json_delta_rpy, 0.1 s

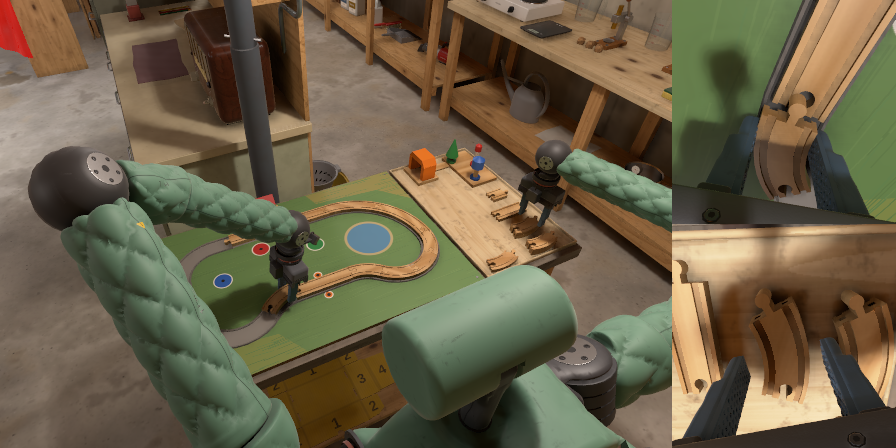R 558 -653 59, 0 0 -100, -98 -20 0, 56. L 620 87 37, -1 15 -99, -98 -18 -2, 39. Base. Camera -121 265 965, 67 -29 -68, -41 -91 -2

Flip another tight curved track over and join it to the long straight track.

{"right": {"position": {"x": 0.6, "y": 0.0, "z": -0.4}}, "left": {"position": {"x": -0.2, "y": 0.0, "z": 2.7}, "rotation": {"roll": 0.5, "pitch": 0.3, "yaw": 0.0}, "grip": 0.22}}
